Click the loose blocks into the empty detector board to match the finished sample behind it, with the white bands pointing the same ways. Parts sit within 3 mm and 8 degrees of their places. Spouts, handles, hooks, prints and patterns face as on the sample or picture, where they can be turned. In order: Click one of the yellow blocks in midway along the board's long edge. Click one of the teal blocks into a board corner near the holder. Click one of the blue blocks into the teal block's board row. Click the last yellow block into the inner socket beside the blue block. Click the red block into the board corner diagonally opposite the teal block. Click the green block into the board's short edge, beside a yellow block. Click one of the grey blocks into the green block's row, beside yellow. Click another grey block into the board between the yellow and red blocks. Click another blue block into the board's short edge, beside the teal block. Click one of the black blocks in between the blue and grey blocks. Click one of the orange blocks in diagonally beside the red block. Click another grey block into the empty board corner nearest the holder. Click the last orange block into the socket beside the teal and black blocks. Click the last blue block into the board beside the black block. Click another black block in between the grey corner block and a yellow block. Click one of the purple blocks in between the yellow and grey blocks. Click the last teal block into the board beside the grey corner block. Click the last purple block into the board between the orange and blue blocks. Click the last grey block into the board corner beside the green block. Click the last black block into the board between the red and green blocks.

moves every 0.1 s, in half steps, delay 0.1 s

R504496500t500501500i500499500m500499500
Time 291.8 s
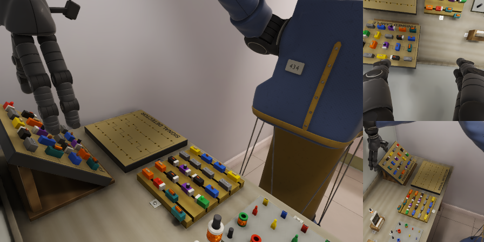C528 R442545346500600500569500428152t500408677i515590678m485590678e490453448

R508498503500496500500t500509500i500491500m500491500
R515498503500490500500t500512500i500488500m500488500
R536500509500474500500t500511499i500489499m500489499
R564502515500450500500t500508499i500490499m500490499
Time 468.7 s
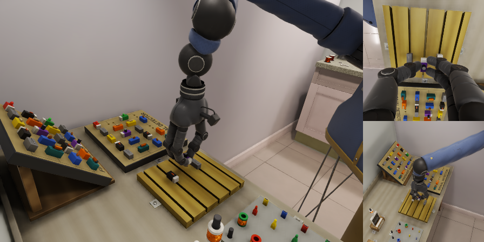C528 R509598387500600500426500433009t500485675i515516677m485516677e538479486

R465482572e522478552
R454494591e517498568
R450498600e519504571
R451498602500500500500e520506570
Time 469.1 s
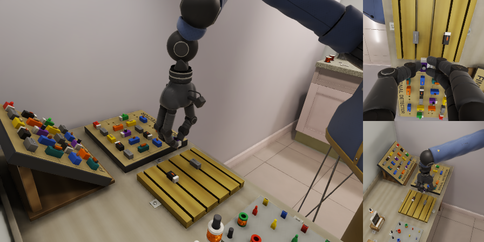C528 R501595403500600500426500433009t500485675i515516677m485516677e544472496

R451498602e521506568
R451498602501500502500e521506563
R451498602501500502500e521508559
R452498599e520508553
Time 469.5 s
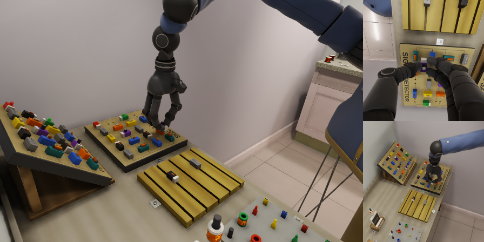C528 R489595426500600499426499433009t500485675i515516677m485516677e548473510

R455504593501500502500e516516548
R464510575e508530541
R477520548
R489522522
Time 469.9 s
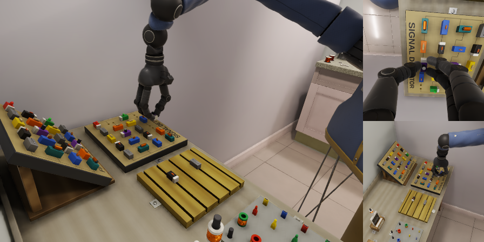C528 R480597444499600499426499433009t500485675i515516677m485516677e552476521

R498516505
R502508499
R501502497
R501500497
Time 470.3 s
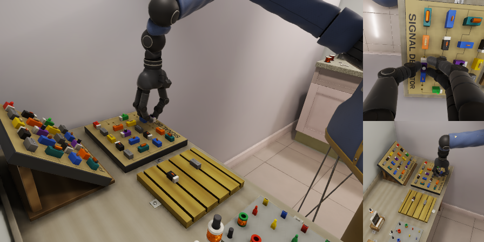C528 R479601446499600499426499433009t500485675i515516677m485516677e552479523

hold
hold
R503504496499502503500
R502510495499504503500
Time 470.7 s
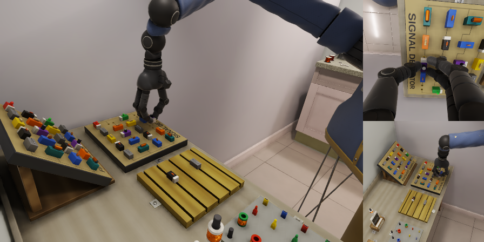C528 R479601446499600499426499433009t500485675i515516677m485516677e552480523

R503512496t500535479i500468484
R503510496
R504508498
R502506499
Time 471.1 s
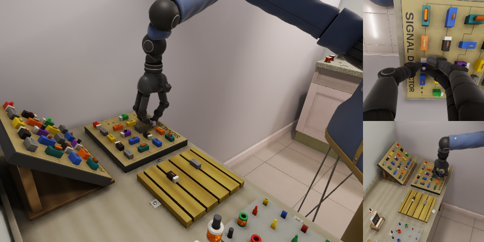C528 R479604446498600499425498434009t500485675i515516677m485516677e551482524

hold
hold
hold
hold
hold
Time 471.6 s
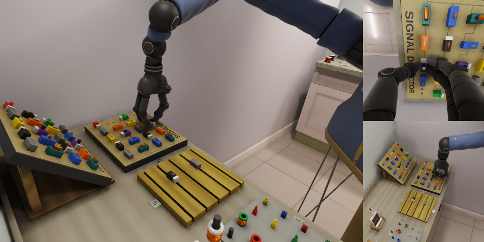C528 R479605446498600499425498434009t500485675i515516677m485516677e551482524

R502508499
R502518499
R502524499
R504524498e493514499
R504530500t500536478i500469485m500471486
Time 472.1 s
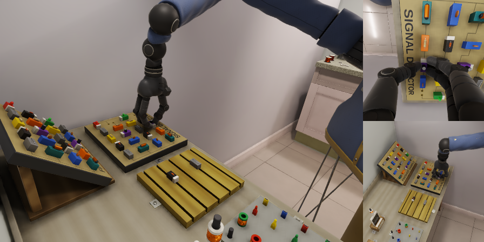C528 R479607446498600499425497434009t500485675i515516677m485516677e550484524

R504532500
R504532500
hold
R504520498
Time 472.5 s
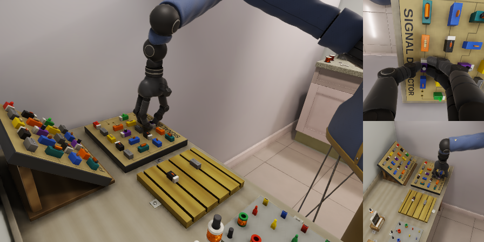C528 R479608446497600498425497434009t500485674i515516677m485516677e550484524

R503508496
R503500496
R503494496
hold
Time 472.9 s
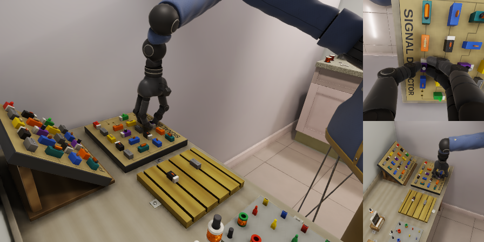C528 R479607446498600499425497434009t500485674i515516677m485516677e550484524

hold
Rt500528485i500476489m500477490
Rt500510496i500492497m500492497
Rt500499500i500501500m500501500
R503494496t500498500i500502500m500502500
R503486496
R501476497
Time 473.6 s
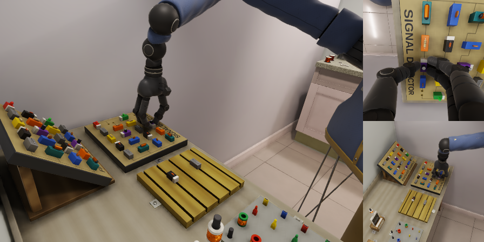C528 R479607446498600499425498434014t500482675i515518678m485518677e550483524

R502468499
R504462495t500498500i500502500m500501500e506480495
R515470481t500497501i500503500m500502500
R528480463t500497501
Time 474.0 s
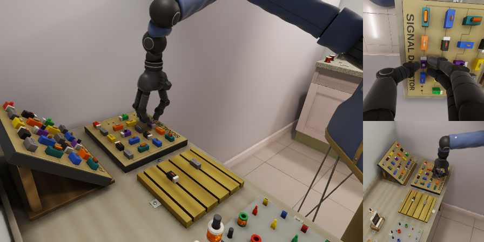C528 R479601446498600499425497434015t500482675i515518678m485519677e552480524

R543490440t500497501m500502501
R556494420502500499500
R565498408e480496456
R568498405501498497500e480494452
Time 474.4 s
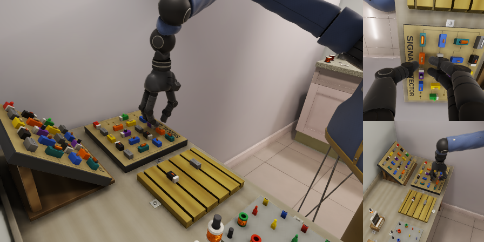C528 R488599434498600499425498434021t500478676i515521678m485521678e550478519

R566496405e479498450
R567498407e478502448
R567500407e477502442
R566502410501500497500
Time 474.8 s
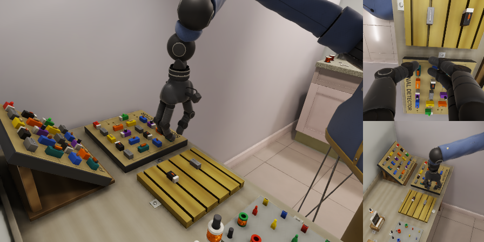C528 R503599414499600500425499433021t500478676i515521678m485521678e546476508

R562506414
R551510429
R534508453
R518504477
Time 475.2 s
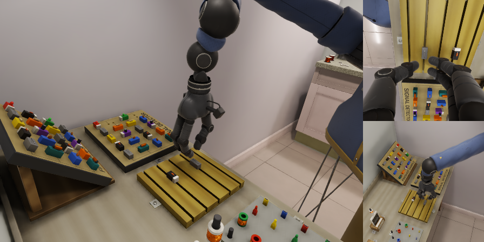C528 R516600396499600501425500433021t500478676i515521678m485521678e541477495

R509502491
R503500496
hold
hold
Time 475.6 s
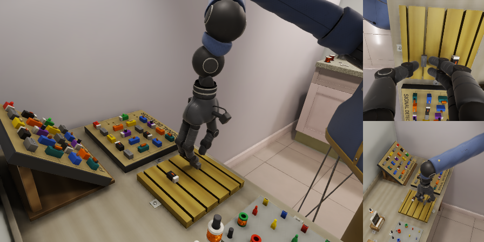C528 R518601393500600500425500433021t500478676i515521678m485521678e540478493

R501504497
R502512499e496508497
R502522499e494512496
R501526497
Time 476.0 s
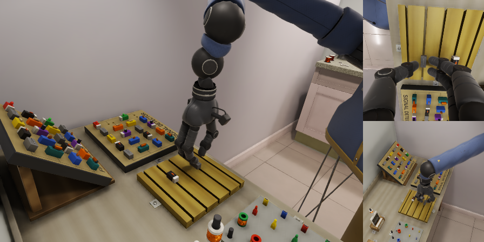C528 R518603393500600500425500433021t500478676i515521678m485521678e540478493

R502522499
R502514499
R502506499
hold
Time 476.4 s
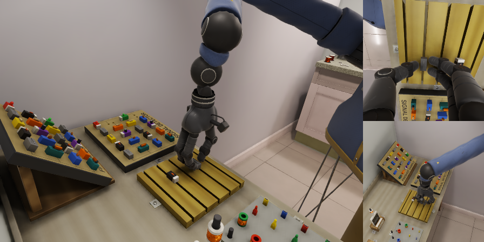C528 R518608393500600500425500433021t500478676i515521678m485521678e539481492

hold
hold
Rt500504501i500496501m500495500
hold
Rt500505500i500495500m500495500
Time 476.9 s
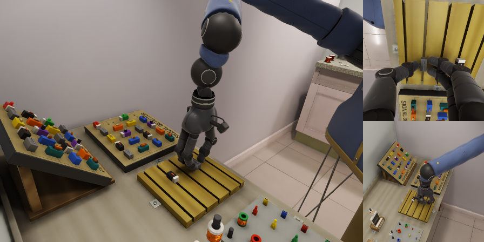C528 R518608393500600500425500433017t500480677i515519678m485519678e539481492

Rt500506500i500494500m500495500
Rt500508497i500494498m500495498
Rt500523489i500483492m500483492
Rt500536478i500472485m500472485
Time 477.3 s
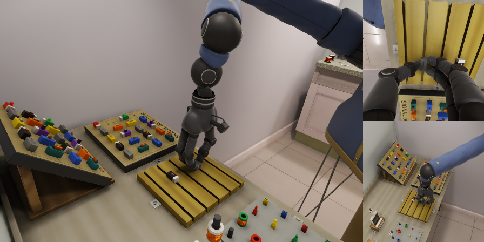C528 R518608393500600500425500433012t500483677i515517679m485516678e539481492

Rt500539475i500468483m500468483
R501492497
R503480496t500537477
R502466499
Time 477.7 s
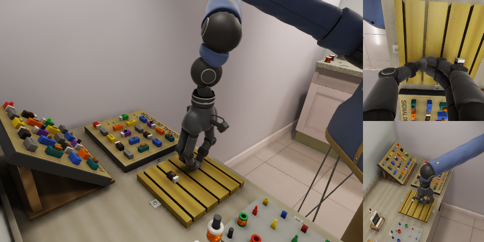C528 R518607393500600500425500433009t500485676i515516678m485516678e539481492

R502454499
R495452507e516472510
R484456522
R465466545
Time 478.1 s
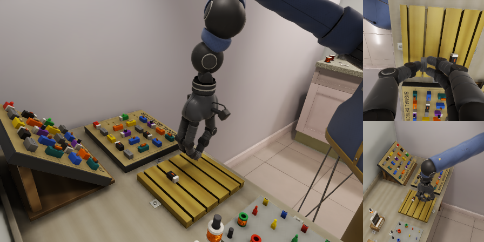C528 R517598395500600500425500433009t500485676i515516678m485516678e541476494

R443482574
R428494593e519504562
R424498602500500500500e520504562
R421498601e520504557
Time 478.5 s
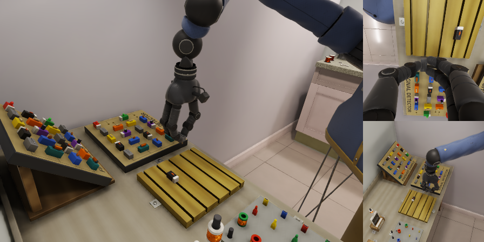C528 R503595411500600500425500433009t500485676i515516678m485516678e546474505

R421498601e518510552
R422496603501500502500e517508545
R421498605
R422496603
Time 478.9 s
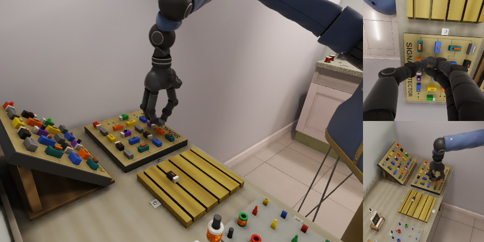C528 R486595434500600499426500433009t500485676i515516678m485516678e550475516

R421498601502498504500e509510527
R422500598e506512520
R430504592e500516513
R445512573501500502500e495520507
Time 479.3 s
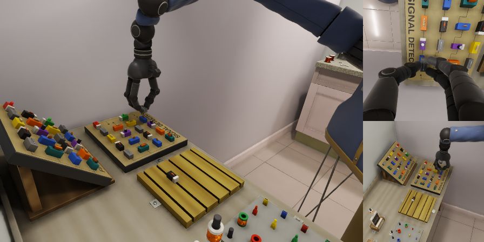C528 R468595457500600499426499433009t500485676i515516678m485516678e552477522

R463518546e493520504
R481520523
R494516505
R501510497
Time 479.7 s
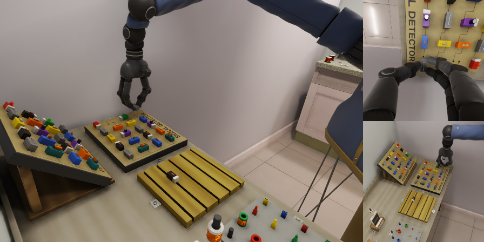C528 R461600466499600499426499433009t500485676i515516678m485516678e551481524

R503504496
hold
hold
hold
R504504498497502504500
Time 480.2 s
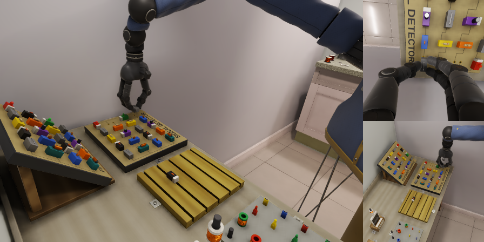C528 R461601466499600499426499433009t500485676i515516678m485516678e551482524

R504510500496502506500
R504512503
R502506499
R500506496
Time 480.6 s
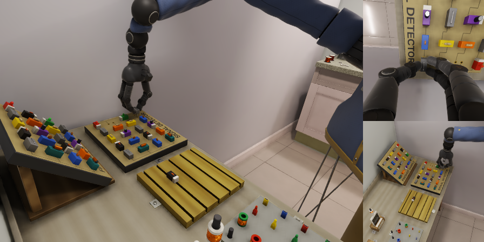C528 R461603467496600498426496433009t500485676i515516678m485516678e552483527

R503506496
hold
R501500497
R501498497
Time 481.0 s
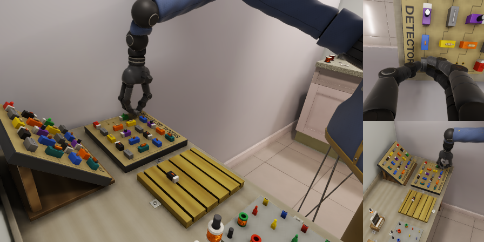C528 R461605466496600498426496433009t500485676i515516678m485516678e552484527

hold
hold
R502506499
R502518499
R504524498
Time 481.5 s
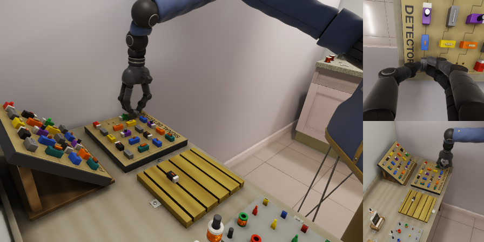C528 R461606466496600498426496433009t500485676i515516678m485516678e551485527

R504522498
R504528500e491518496
R504530500e491516496
R504532500
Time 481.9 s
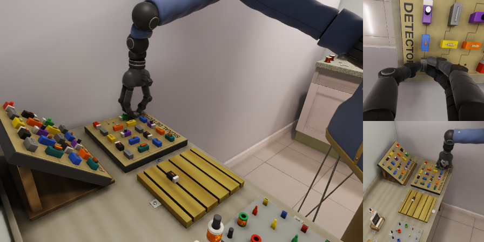C528 R461608466496600497426495433009t500485675i515516677m485516677e551486527

R504530500
R504518498
R502506499
R501498497
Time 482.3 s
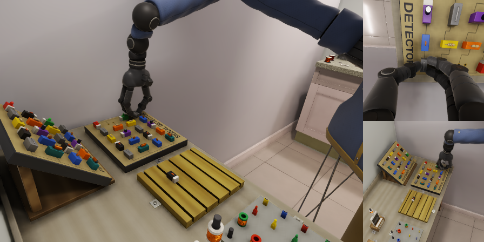C528 R461608466496600497426495433009t500485675i515516677m485516677e551486527

R501492497
hold
hold
Rt500530484i500476489m500476489
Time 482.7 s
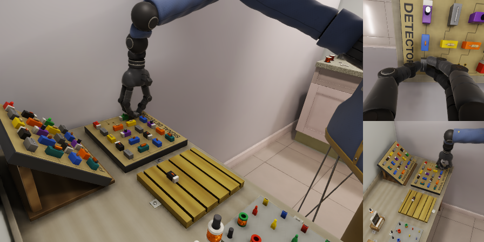C528 R461607466496600497426495433009t500484675i515516677m485516677e551486527

R501494497t500511496i500491497m500491497
Rt500499500i500501500m500501500
R501492497t500498500i500502500m500502500
R502486499t500498499i500502499m500502499
R504476498
